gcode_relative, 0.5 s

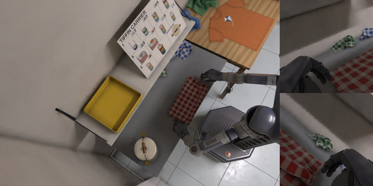R 401 -84 43, 48 12 -87, 84 23 50, 26, tips 15 26 124, 24 67 125, 6 67 125, -10 40 66, -21 39 59. L 391 286 43, 40 -42 -81, -86 14 -50, 26, tips 15 -26 124, 24 -67 126, 6 -67 125, -10 -40 66, -21 -39 59. Base. Camera 296 580 1484, 29 -21 -93, -82 -56 -13

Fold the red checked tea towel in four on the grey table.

T1 G91 G1 X-1.2 Y-14.8 Z42.3 A0.5 B-0.5 C0.0 S26.2
T2 G91 G1 X-1.6 Y13.8 Z41.6 A0.0 B0.0 C0.0 S26.1
